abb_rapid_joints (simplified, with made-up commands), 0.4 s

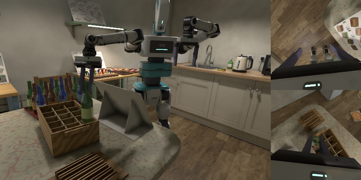R joints 103 2 103 74 101 67 -66, 580 -586 1025, 48 -13 -87, -26 -96 0, 28. L joints 116 17 -94 87 -65 94 -109, 439 37 1129, 0 0 -100, 0 -100 0, 128. Torso joints 399. Base. Camera 1362 -559 1250, -92 27 -28, 27 96 4
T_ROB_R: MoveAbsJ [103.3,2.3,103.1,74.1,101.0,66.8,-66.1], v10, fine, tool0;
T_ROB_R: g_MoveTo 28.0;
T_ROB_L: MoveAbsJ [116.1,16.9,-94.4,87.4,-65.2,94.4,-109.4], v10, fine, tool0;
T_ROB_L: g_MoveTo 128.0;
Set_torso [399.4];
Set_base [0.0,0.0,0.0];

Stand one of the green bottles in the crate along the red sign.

T_ROB_R: MoveAbsJ [96.2,3.5,108.3,73.4,107.8,61.2,-70.5], v200, fine, tool0;
T_ROB_R: g_MoveTo 0.0;
T_ROB_L: MoveAbsJ [116.1,17.0,-94.4,87.5,-65.2,94.4,-109.4], v10, fine, tool0;
Set_base [0.1,0.0,0.0];
